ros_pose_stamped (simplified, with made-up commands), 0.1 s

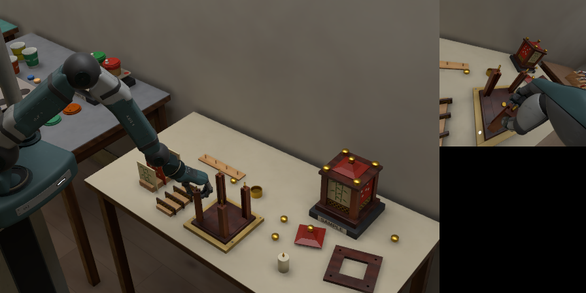R 410 422 151, -15 12 -98, 83 55 -6, 20, tips 15 29 124, 24 65 126, 6 64 125. Base. Camera 1317 -664 1361, -48 65 -59, 83 55 -7
pose: {position: {x: 0.4096, y: 0.4224, z: 0.1507}, orientation: {x: -0.475, y: -0.875, z: -0.017, w: 0.093}}
gripper: {position: 0.0203}
thumb: {thumb_x: 0.0152, thumb_y: 0.0295, thumb_z: 0.1242}
index: {index_x: 0.0236, index_y: 0.0653, index_z: 0.1256}
middle: {middle_x: 0.0061, middle_y: 0.0644, middle_z: 0.1247}
base: {forward: 0.0000, left: 0.0000, turn_left: 0.000}

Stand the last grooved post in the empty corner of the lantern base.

pose: {position: {x: 0.4097, y: 0.4220, z: 0.1499}, orientation: {x: -0.565, y: -0.809, z: -0.017, w: 0.160}}
gripper: {position: 0.0168}
thumb: {thumb_x: 0.0152, thumb_y: 0.0316, thumb_z: 0.1238}
index: {index_x: 0.0235, index_y: 0.0649, index_z: 0.1253}
middle: {middle_x: 0.0061, middle_y: 0.0641, middle_z: 0.1252}
